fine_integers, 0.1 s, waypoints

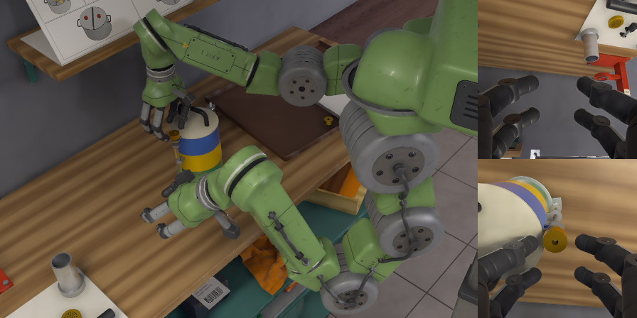R 637 68 200, 8 -1 -100, 6 100 0, 34, tips 18 -25 146, 18 25 146, -18 25 147, -18 -25 147. L 421 322 276, 75 1 -67, -2 100 0, 35, tips 18 26 147, 18 -26 146, -18 -26 146, -18 26 146. Base. Camera -103 784 997, 45 -59 -67, -83 -56 -6
63712,6799,20037,941,30635,-74,3433,1812,-2530,14640,1842,2503,14644,-1842,2514,14679,-1842,-2496,14675,42066,32203,27625,-209,22985,69,3546,1842,2576,14661,1842,-2569,14647,-1842,-2570,14647,-1842,2570,14647,0,0,0

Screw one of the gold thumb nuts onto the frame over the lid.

63660,7223,20069,-3322,30475,95,3444,1811,-2539,14639,1842,2528,14657,-1842,2544,14686,-1842,-2391,14616,42067,32223,27619,-233,22964,69,3602,1842,2643,14688,1842,-2577,14704,-1842,-2577,14704,-1842,2578,14704,2,0,0
